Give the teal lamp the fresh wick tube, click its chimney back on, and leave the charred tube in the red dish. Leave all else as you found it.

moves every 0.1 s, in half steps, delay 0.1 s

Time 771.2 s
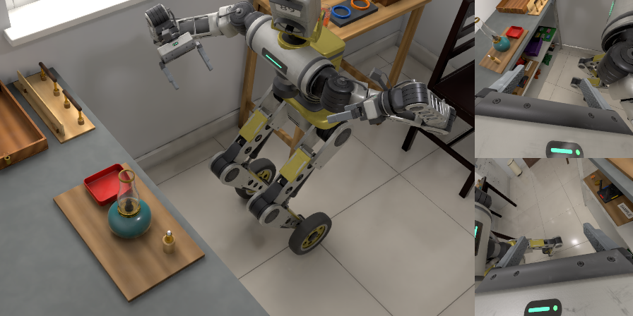C548 R496813607555557439417527451110e467834690 L594787549426561527557536574110e674803568

hold
B505500503
B517500511
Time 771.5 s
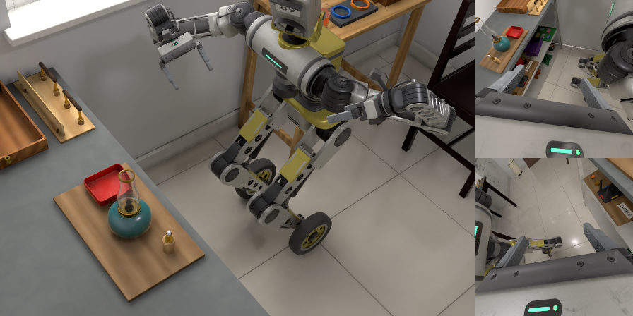C548 R496813607555557439417527451110e467834690 L594787549425561527556536574110e674803568

B532501521
B545501528
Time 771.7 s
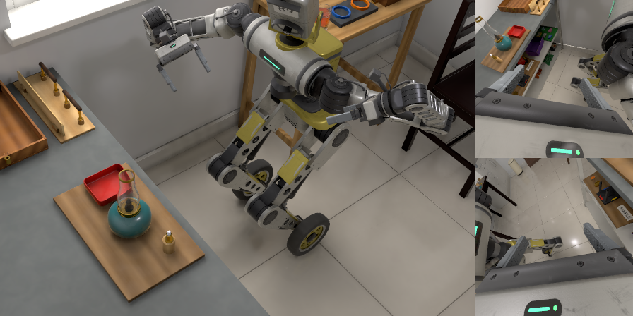C548 R493813602556557440418527449110e464834687 L592787547425561525555536575110e673803568

B552501533
L500500500 B553501534
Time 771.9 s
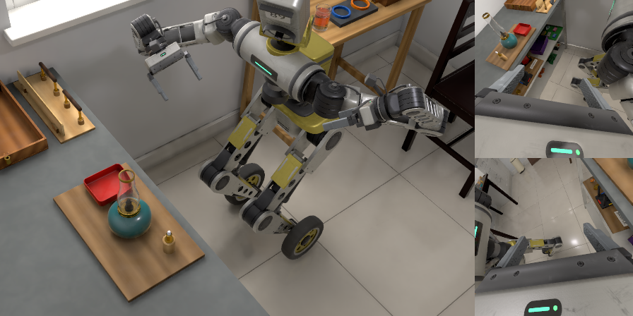C548 R487813591559557443421527445110e455834676 L588787541424561522551536578110e669803566

R501500498 B548502531
B538501524
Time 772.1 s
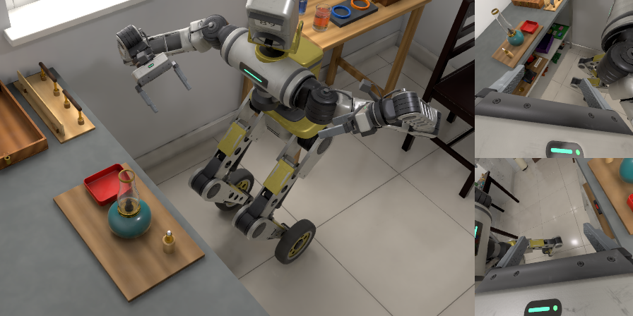C548 R480813579562557446424527441110e444834662 L584787534423561518547536581110e663803564

B523501515
R500498504 L499500502
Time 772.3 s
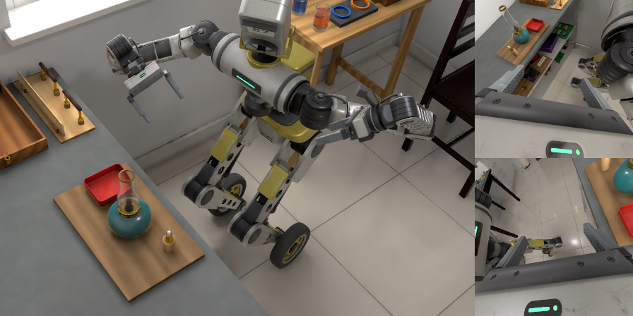C548 R476813570564557448426527439110e436834650 L582787529422561515544536582110e659803561

hold
hold
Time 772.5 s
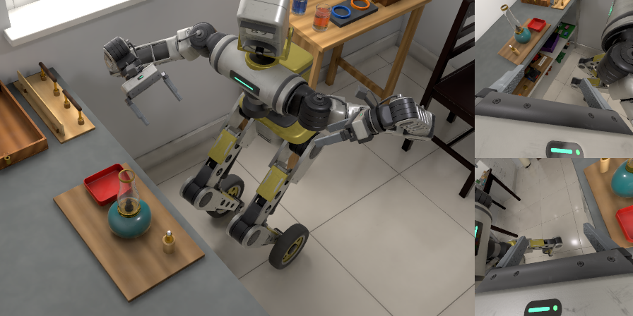C548 R476813570564557449426527438110e434834647 L582787528422561515544536582110e658803560

hold
hold
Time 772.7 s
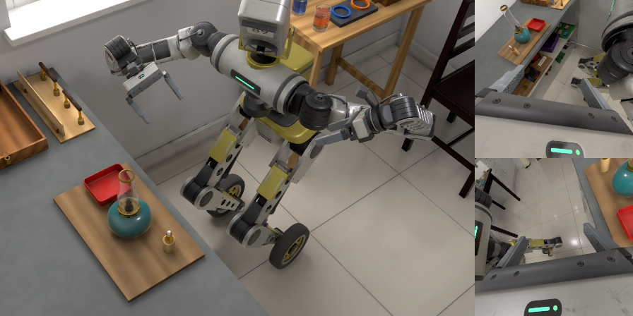C548 R476813570564557448426527438110e435834648 L582787529422561515544536582110e658803561

R494504485497504501495 L462504479502498501491
R488508468495510502486 L423508457504494500481
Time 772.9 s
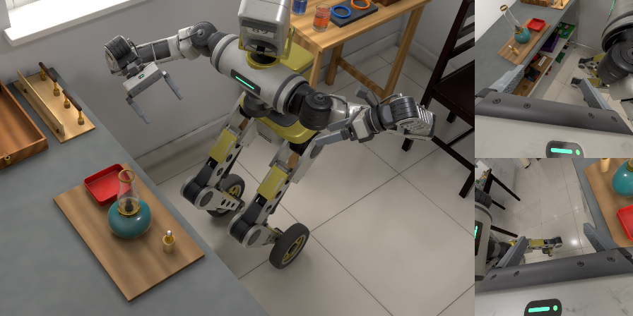C548 R476813570564557448426527439110e435834648 L581787528422561515544536582110e659803561

R482510454494514503500 L406512446504492500500
R481510448493516505492 L405512445502492501491
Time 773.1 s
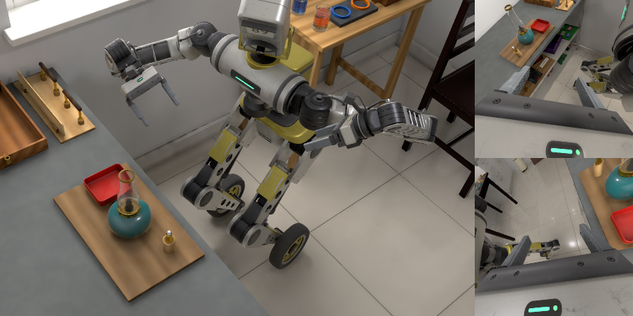C548 R474814566561556444423525441096e435835647 L571788523422561514542534584091e657801554

R478512444492516507500 L404512447502492501500
R475512445490516506494 L402512446504492500492
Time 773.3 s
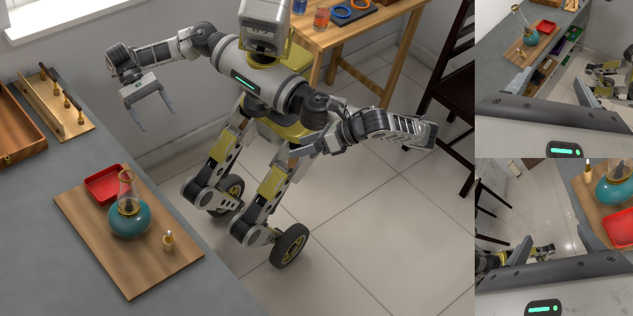C548 R472815560556556439419522445088e435835645 L561790517421561513540533586082e654798545

R477510446491518504500 L400510449506490501500
R478512444491518504495 L397510455505488503494
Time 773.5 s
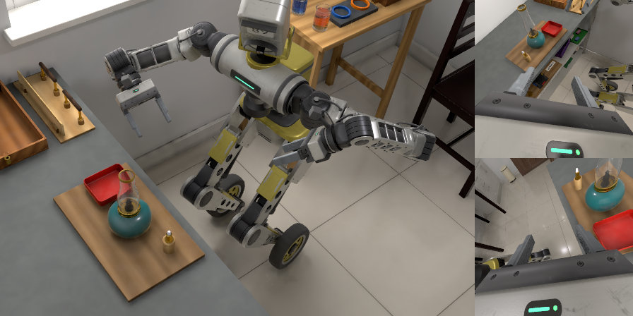C548 R470817553551554433415518450082e436836643 L550791511421561512537531587074e649797534

R478512444490518506500 L396510461507486504500
R477512446491516504497 L394510464508482502496
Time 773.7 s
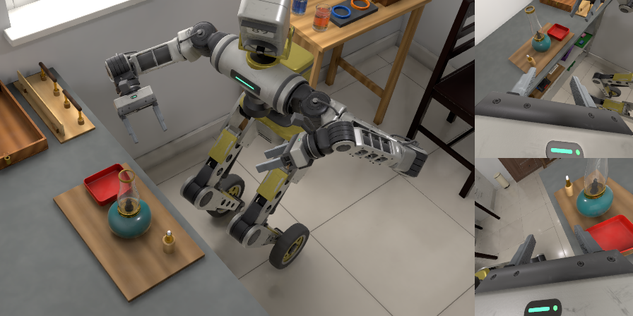C548 R467818547545553428412515455077e436837641 L538792506420560510533530590068e641799523

R477510446491516504500 L393510470510480503500e391540419
R479510447490518506500 L391510478511478501500e395522437
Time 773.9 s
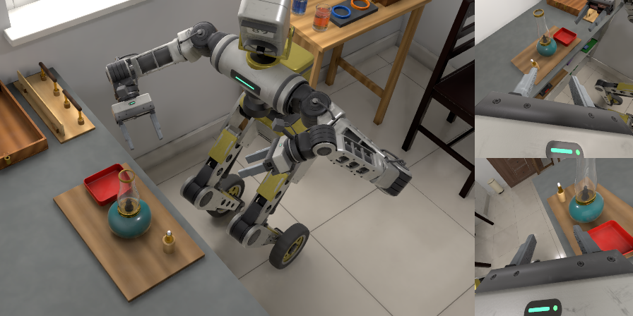C548 R465819541540551424409512460074e437838638 L527794503419559507527526593064e630805511

R478510449492518507500 L390510485512476502500
R476512448493516505500 L388510491512474502500
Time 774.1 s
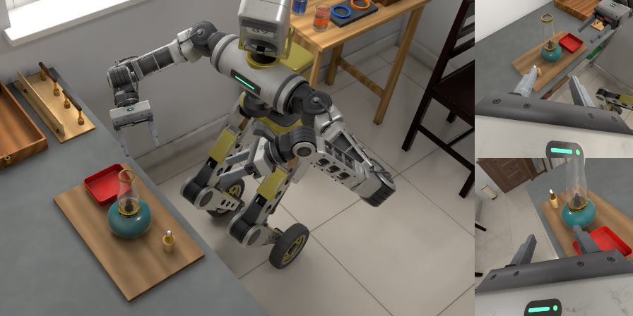C548 R462820535533549420406508466074e438838636 L515795501419558503519522596064e618808504

R477512446491516504500 L389510498514472503500
R477512446491518504500 L389510503514470503497
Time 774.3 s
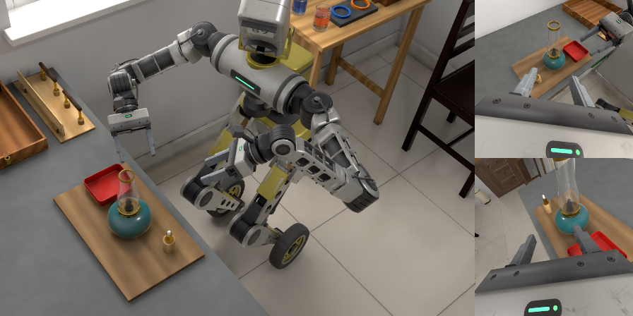C548 R460822529528547416404506472074e439839633 L502796500418558498510517598064e607809500

R479512447491518504500 L391510503516470504500
R478510449491516504500 L392510504516470504500
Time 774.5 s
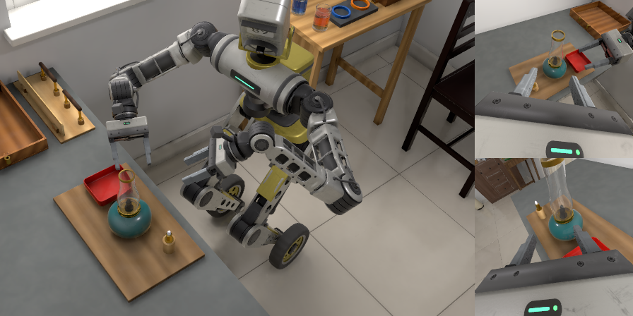C548 R457823523521545413402504478074e440840630 L490798500418557492499511599061e595809497

R483508461493512505500 L396510502515470502500
R487504474494510503500 L407508503512474502500
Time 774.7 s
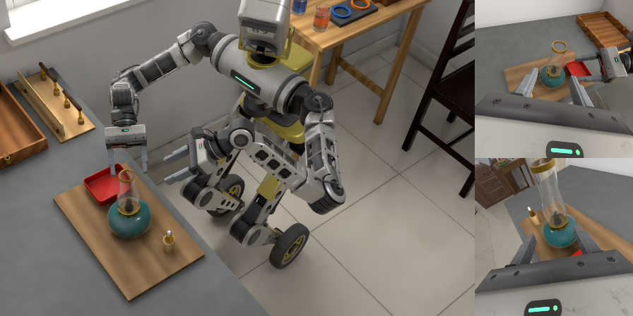C548 R455824517516542411401501483074e441841627 L478799501419557487488505599061e584809496

R493502487 L444506501508484502500
L482502499
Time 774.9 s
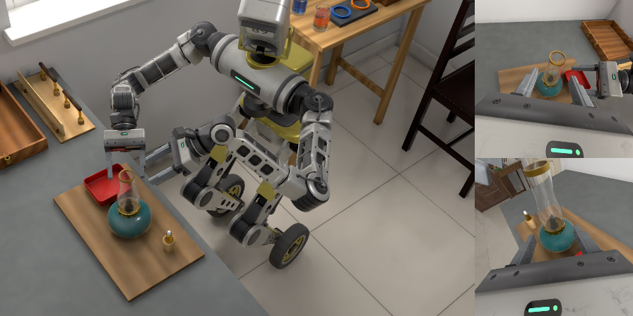C548 R454825515512540409401500487074e442842625 L469800501420557483480501598061e574808497

hold
hold
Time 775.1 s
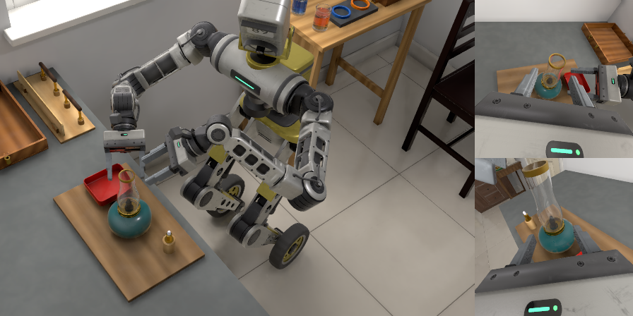C548 R454825515512540409401500487074e442842625 L468800501420557482478500598061e571808497

hold
hold
R504514477 L483510498
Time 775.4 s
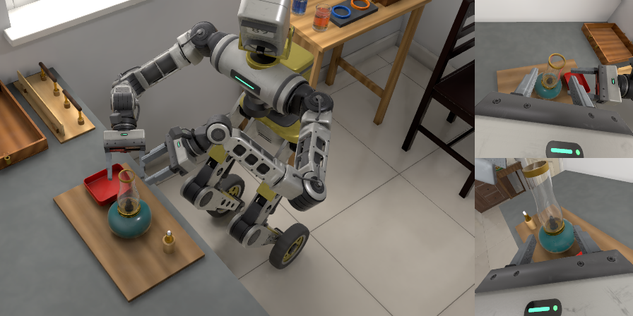C548 R454824515512540409401500487074e442842625 L468800501420557482478500598061e572808497

R509528455 L464522494
R511534442 L450534491
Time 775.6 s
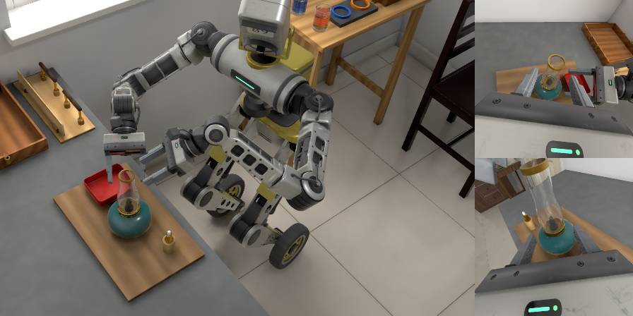C548 R455827512512541409401500487074e443842624 L466801501420557482478500598061e571808498

R511534442 L446536491
R508534452 L449534493
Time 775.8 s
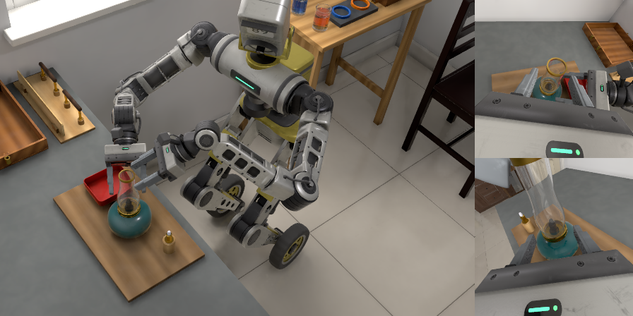C548 R456830505512540409401500487074e445843619 L460805500420557482478500598061e567809499

R506534464 L458528493
R503530481 L472518496
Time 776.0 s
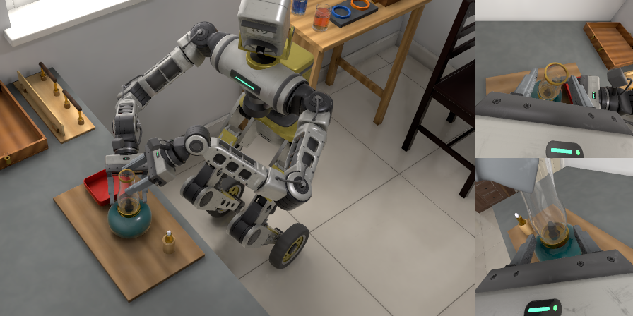C548 R457834500512541409401500487074e448843616 L455809499420557482478500598061e563811500

R500526496 L485510498
R500528500503500502497
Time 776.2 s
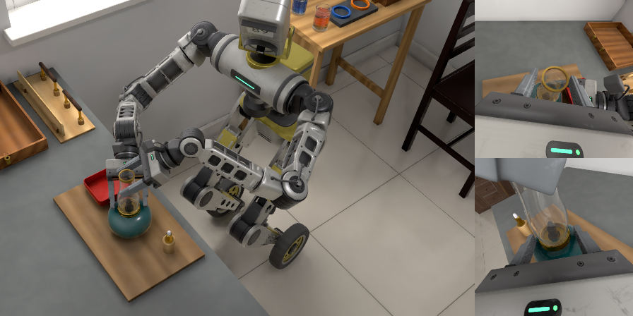C548 R457835499512539409401500487075e449844614 L452810499420557482478500598061e560812501

R500528500506500501500 L497504496
R498528499 L499502497500500500460
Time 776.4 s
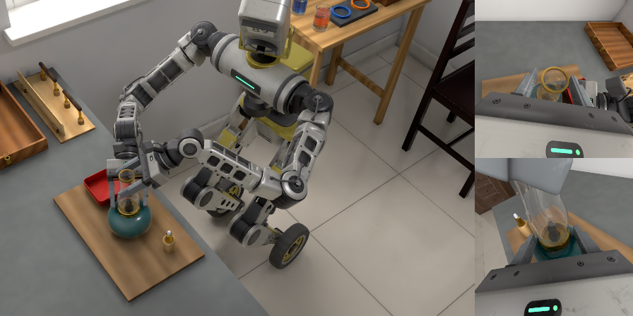C548 R457835499512538408401499486073e449845615 L452811499420557482478500598061e560812501

L499502497500500500460
L498500499500500500460
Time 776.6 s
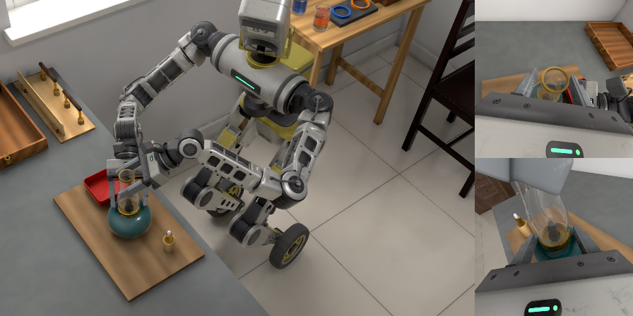C548 R457835499512538408401499486073e449845615 L452811498420557482478500598047e560812501

L498500499500500500490
L498500499500500500490
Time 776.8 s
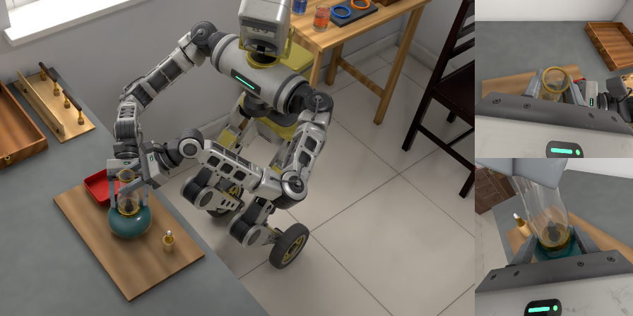C548 R457835499512538408401499486073e449845615 L452811498420557482478500598042e560812501

L499500497500500500490
hold
hold
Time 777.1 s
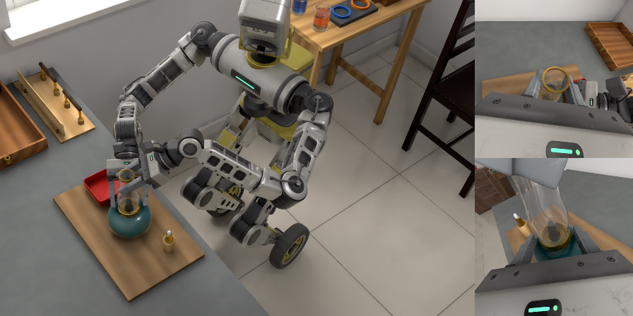C548 R457835499512538408401499486073e449845615 L452811498420557482478500598041e560812501

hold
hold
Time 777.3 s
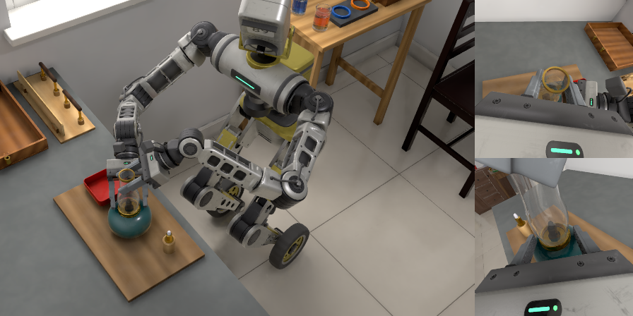C548 R457835499512538408401499486073e449845615 L452810498420557482478501598041e560812501

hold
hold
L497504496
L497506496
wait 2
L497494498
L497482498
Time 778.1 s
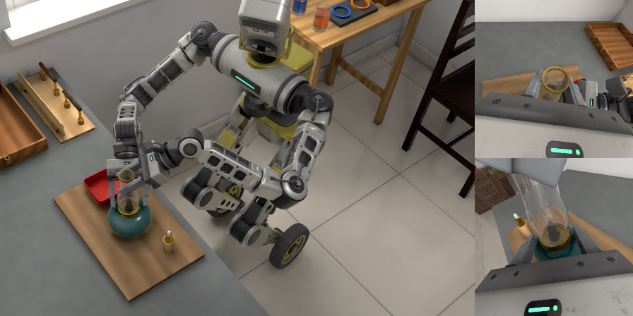C548 R457835499512538408401499486073e449845615 L452810498420557482478500598041e560812501

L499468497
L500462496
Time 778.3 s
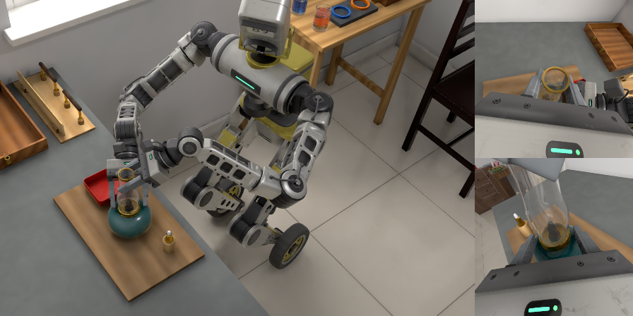C548 R457835499512538408401499486073e449845615 L451809498420557482478500598042e559811501

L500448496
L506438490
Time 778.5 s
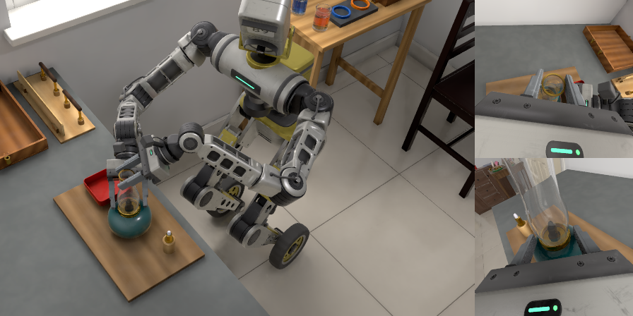C548 R457835499512538408401499486073e449845615 L452804498420557482478500598042e558808501

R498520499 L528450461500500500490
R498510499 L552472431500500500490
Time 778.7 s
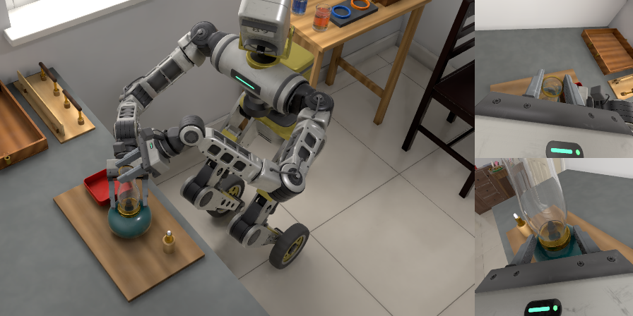C548 R457835499512538408401499486073e449845615 L452797497420557482478500598039e557804501

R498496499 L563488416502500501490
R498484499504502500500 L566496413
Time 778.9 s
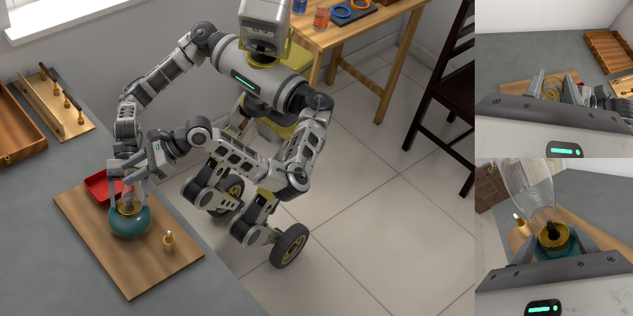C548 R457835499512539409401499486072e449844614 L458794490420557482478501598039e562803500

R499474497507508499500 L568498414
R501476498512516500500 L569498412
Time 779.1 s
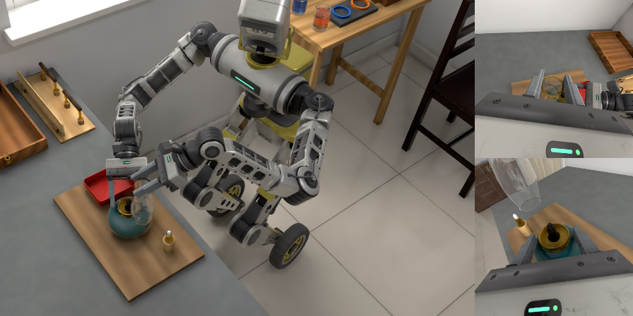C548 R457834499512541409401500487072e449843613 L465793481420557482478500598039e568804498

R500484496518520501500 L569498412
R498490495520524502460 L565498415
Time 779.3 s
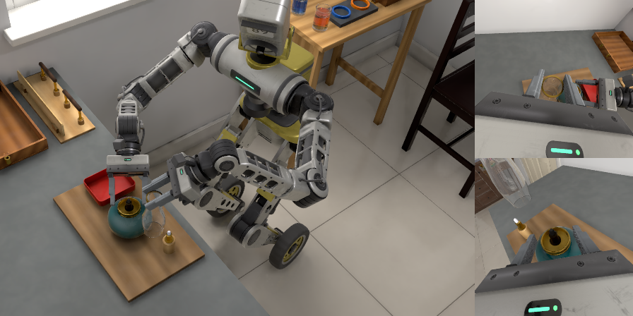C548 R457831498507545411400500493072e449840611 L473793471420557482478500598039e573804497

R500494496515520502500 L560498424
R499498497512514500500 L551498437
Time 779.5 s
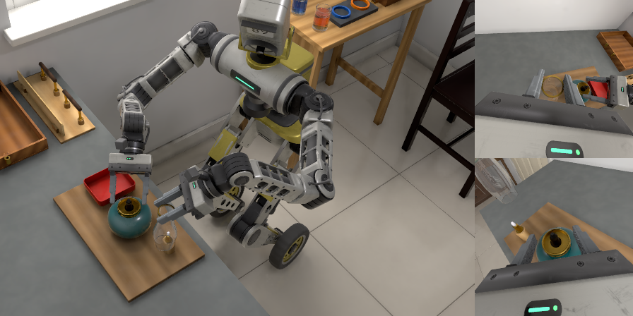C548 R457830498499551414400500502070e449837607 L481793461420557482478500598039e577804497

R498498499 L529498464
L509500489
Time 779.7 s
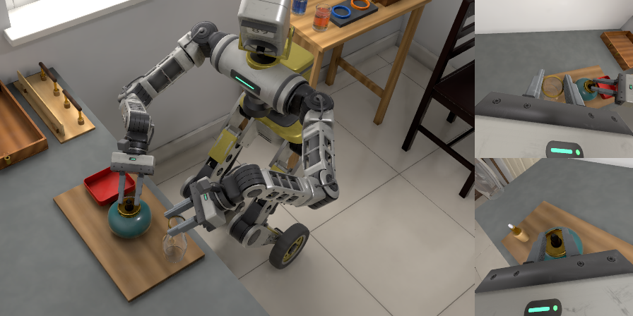C548 R457829497494555417400500507032e450835605 L487792454420557482478500598039e579804496

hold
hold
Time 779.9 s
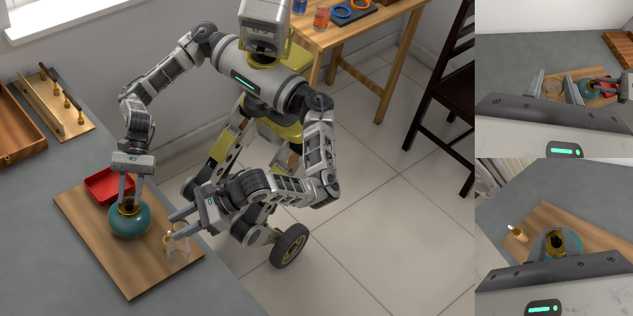C548 R457829497493556417400500508032e450835604 L488792453420557482478500598039e580803496

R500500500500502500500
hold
